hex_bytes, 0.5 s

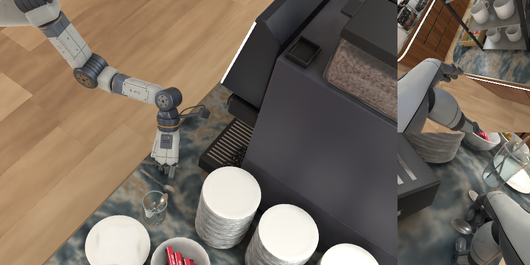R 59 1326 751, 17 99 -2, -15 0 -99, 21, tips 16 22 106, 17 72 108, 7 43 74, -10 40 66, -21 39 60. L 107 933 1205, 0 100 0, -99 0 -15, 96, tips 15 12 123, 21 -106 124, 4 -106 125, -13 -107 122, -28 -104 102. Camera 1322, 8 83 55, 100 -10 0

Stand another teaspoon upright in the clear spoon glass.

800800800800800800DCE7FE83F8008017BC7FC800800800800800800800800800800800800800800800000800800800800800800800800800800800800800800800
